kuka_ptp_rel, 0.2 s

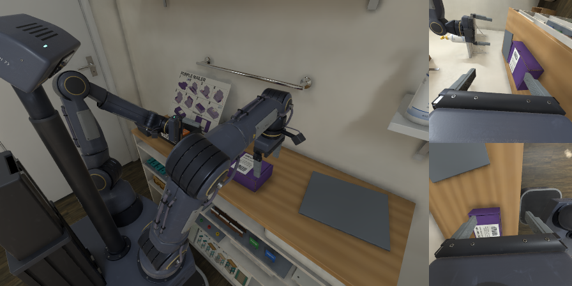R joints 0 10 6 81 -21 89 -86, 437 -284 965, 4 1 -100, -100 -3 -4, 110. L joints -43 8 -46 127 86 59 -44, 405 37 949, 37 -91 -17, -6 16 -98, 110. Torso joints 321. Base. Camera -60 -539 1433, 58 58 -58, 69 -72 -3

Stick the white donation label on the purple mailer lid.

R: PTP_REL {A1 -0.01, A2 -0.06, A3 0.00, A4 0.05, A5 0.01, A6 -0.01, A7 0.00}
L: PTP_REL {A1 -0.03, A2 -0.07, A3 0.00, A4 0.04, A5 -0.02, A6 -0.05, A7 -0.01}
